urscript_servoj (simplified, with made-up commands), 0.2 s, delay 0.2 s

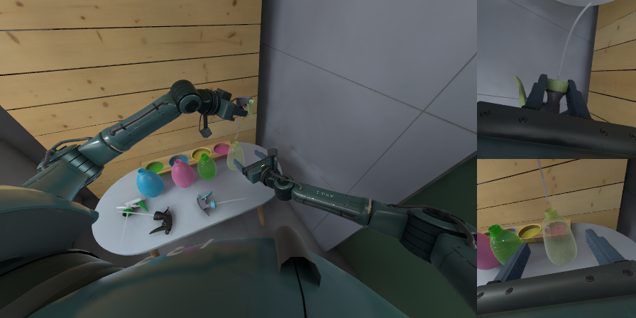R joints 57 19 -94 86 -34 -25 -80, 544 104 126, 67 71 -22, 72 -69 0, 90. L joints 54 47 -47 108 53 -53 20, 590 146 299, 73 -46 -51, 53 85 -1, 31. Torso joints 63. Base. Camera 107 21 582, 67 18 -72, 26 -97 0
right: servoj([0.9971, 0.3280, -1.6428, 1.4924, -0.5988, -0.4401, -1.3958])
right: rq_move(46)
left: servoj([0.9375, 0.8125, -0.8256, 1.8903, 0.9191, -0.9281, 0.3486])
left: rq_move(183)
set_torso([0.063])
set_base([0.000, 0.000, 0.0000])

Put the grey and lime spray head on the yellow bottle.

right: servoj([0.9936, 0.1154, -1.6470, 1.1490, -0.5762, -0.3165, -1.3754])
left: servoj([0.8461, 0.8260, -0.8419, 1.8480, 0.8855, -0.8165, 0.3067])
left: rq_move(255)
set_base([0.000, 0.000, 0.0002])
